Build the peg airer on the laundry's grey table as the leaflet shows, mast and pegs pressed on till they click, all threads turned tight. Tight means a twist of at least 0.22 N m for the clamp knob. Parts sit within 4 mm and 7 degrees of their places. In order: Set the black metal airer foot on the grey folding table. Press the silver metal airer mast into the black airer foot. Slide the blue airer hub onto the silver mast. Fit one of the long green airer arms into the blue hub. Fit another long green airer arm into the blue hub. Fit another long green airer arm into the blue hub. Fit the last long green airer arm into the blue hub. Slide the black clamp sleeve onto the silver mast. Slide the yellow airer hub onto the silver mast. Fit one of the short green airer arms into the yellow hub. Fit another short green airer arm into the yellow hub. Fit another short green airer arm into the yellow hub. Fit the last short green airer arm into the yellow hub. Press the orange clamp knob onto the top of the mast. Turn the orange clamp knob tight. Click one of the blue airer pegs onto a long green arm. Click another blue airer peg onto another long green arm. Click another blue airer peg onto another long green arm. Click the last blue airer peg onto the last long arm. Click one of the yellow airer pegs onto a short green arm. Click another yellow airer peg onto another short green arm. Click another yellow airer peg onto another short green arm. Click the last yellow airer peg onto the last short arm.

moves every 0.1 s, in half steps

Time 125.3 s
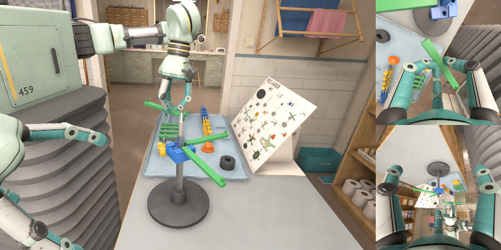C525 R461549303530582549447471580142t500418647i571541646m429541646e387514234 L491554391488598487441482421009t500518645i506492641m495492641e496503468

L501528425496568497500
L499534457498542498500
L499526484498520498500
hold
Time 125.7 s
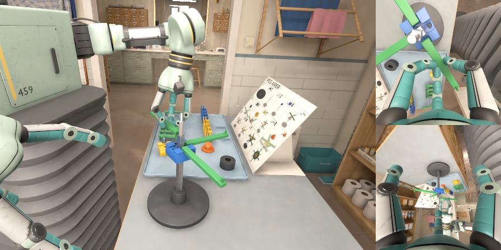C525 R461549303530581549447471580142t500418647i571541646m429541646e387514234 L491559380485598491419482445009t500518645i506492641m495492641e500504456

hold
hold
hold
hold
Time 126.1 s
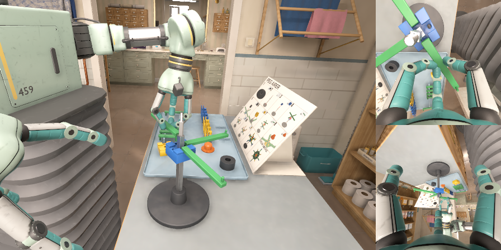C525 R461549303530582549447471580142t500418647i571541646m429541646e387514234 L491560380485598491418482445009t500518645i506492641m495492641e500505456

hold
L497498506
hold
hold
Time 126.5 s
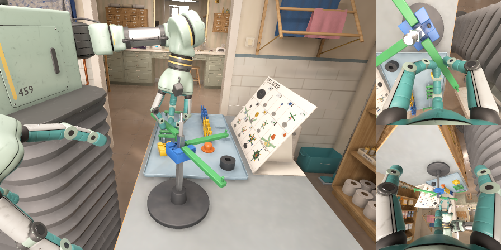C525 R461549303530582549447471580142t500418647i571541646m429541646e387514234 L491560381485598490418482445009t500518645i506492641m495492641e500505456

hold
hold
L497502504500494502500
L495506503500490502500
L495510503
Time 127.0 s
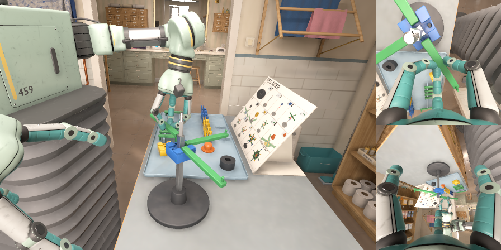C525 R461549303530581549447471580142t500418647i571541646m429541646e387514234 L491560381485598490420482442009t500518645i506492641m495492641e500505457

L495510503
L498512502
L500514502
hold
